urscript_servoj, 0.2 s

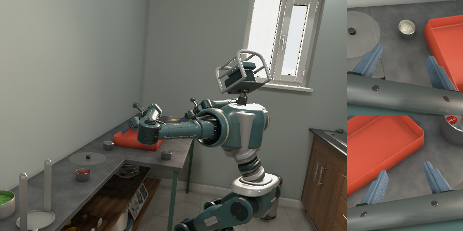R joints 98 46 -92 129 -133 78 80, 495 -122 159, 76 10 -64, 14 -99 1, 64. L joints 86 78 -80 130 -130 71 65, 492 327 154, 76 10 -64, 13 -99 0, 78. Torso joints 244. Base. Camera -622 1258 545, 64 -74 -20, -74 -67 10
servoj([1.7086, 0.8026, -1.5973, 2.2451, -2.3144, 1.3670, 1.3954]) # right
rq_move(107) # right
servoj([1.5095, 1.3629, -1.3946, 2.2611, -2.2759, 1.2337, 1.1266]) # left
rq_move(74) # left
set_torso([0.244])
set_base([0.000, 0.000, 0.0000])

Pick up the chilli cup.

servoj([1.7092, 0.8022, -1.5970, 2.2460, -2.3143, 1.3681, 1.3961]) # right
servoj([1.5096, 1.3640, -1.3944, 2.2621, -2.2762, 1.2338, 1.1265]) # left
set_base([-0.003, 0.007, 0.0091])
